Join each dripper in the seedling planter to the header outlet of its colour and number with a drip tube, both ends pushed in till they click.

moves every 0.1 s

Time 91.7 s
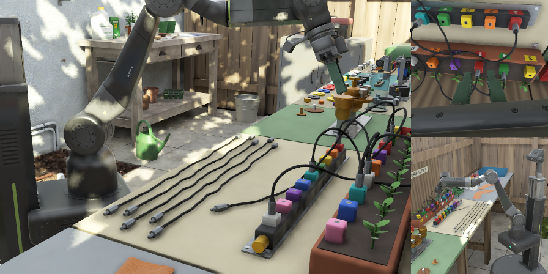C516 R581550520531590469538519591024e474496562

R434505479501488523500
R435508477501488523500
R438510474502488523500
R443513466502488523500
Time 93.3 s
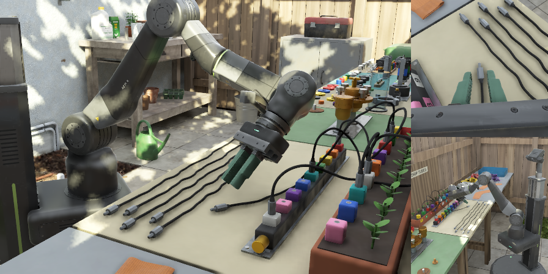C516 R514588463440572465451501587024e482508534

R494513498
R497505499500499500500
hold
hold
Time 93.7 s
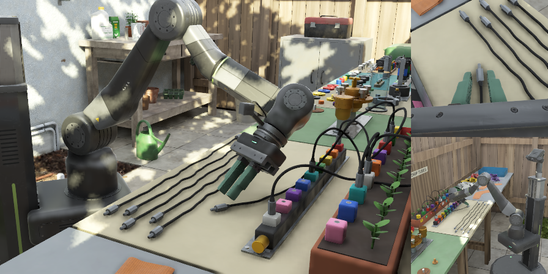C516 R513592462439571464449500586024e483509533

hold
R498502500
R496506499
R495510498
R495511498500499500500
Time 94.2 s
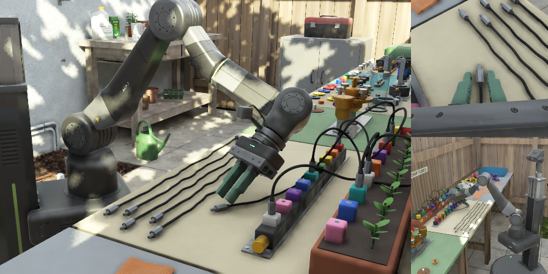C516 R512595462439571464449500586024e484509532

R495510498
R496508499
hold
hold
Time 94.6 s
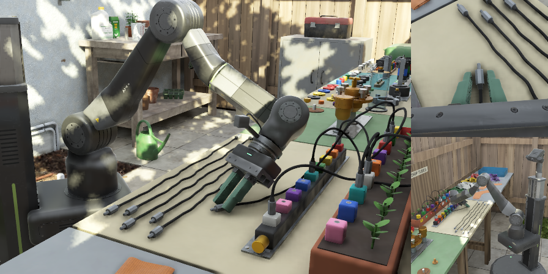C516 R510598461439571464448500586024e484510531

R499499501
hold
R499499500500500500476
R499499500
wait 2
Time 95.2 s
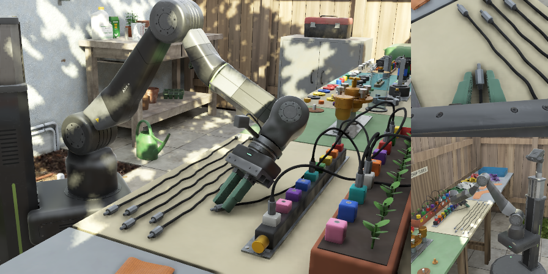C516 R510598461439571464448500586022e484510531

hold
hold
hold
R500494501
R502488503500500498500
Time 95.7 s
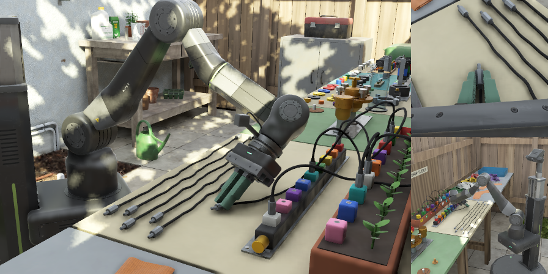C516 R511597461439571464448500586012e484510531

R506478505501501494500
R510468507503502490500
R514459509505504484500
R517455513506506480500
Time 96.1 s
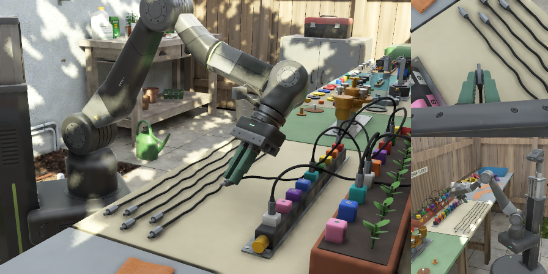C516 R516583465452582470453504588012e478504535

R521456519507507476500
R524461525507507475500
R525468533507507474500
R526476540508507473500
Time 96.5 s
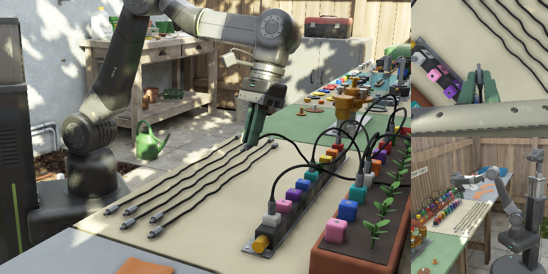C516 R525569474478596481463510592012e466495542

R527481544508507473500
R528484546508507474500
R529487545508507474500
R530490540508507473500
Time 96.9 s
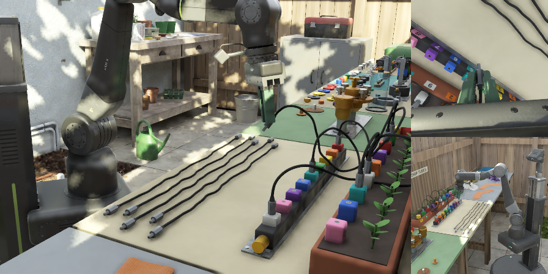C516 R539562495520598494479510597012e454488551

R533498530508506473500
R536506519508506473500
R539516506507507474500
R540523497507507475500
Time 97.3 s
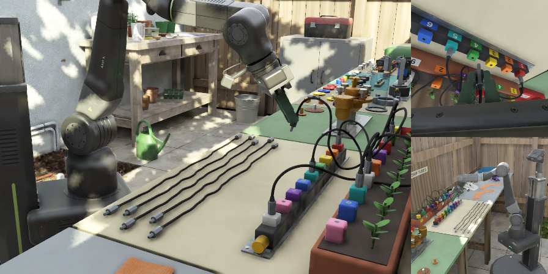C516 R552564502551586500490506599012e449486553

R536528492506506479500
R530528490504504484500
R521526492502502490500
R513523494501501495500
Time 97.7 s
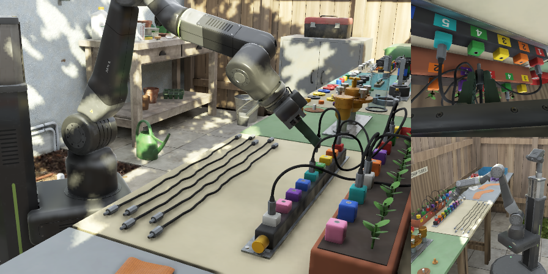C516 R566576498570571502497500600012e458490547

R506515498
R502509499
hold
R499501500
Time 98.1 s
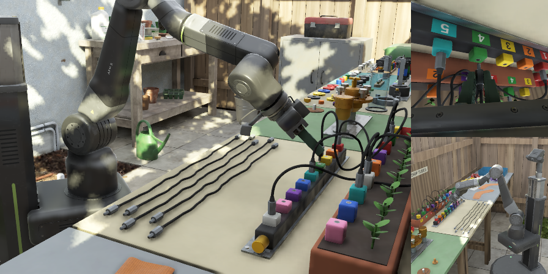C516 R567580498571570502497500600012e461491545

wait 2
R499502501500501498500
R498504500500501495500
R498506500
R499508500
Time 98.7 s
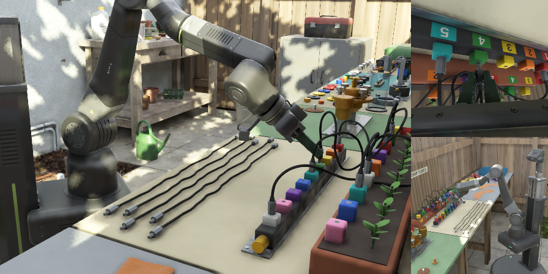C516 R567581497574567501498500600012e460492545

R500510501
R499512501
R499516501
R499520501
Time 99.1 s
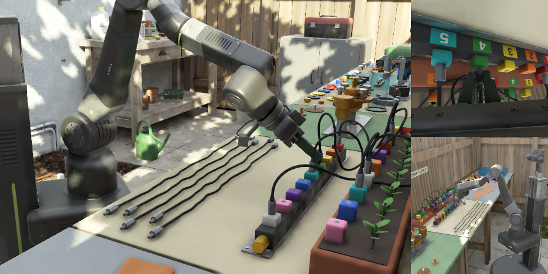C516 R567584497576566501498501600012e462492544

R500522501
R499521501
R499517501
R499512501
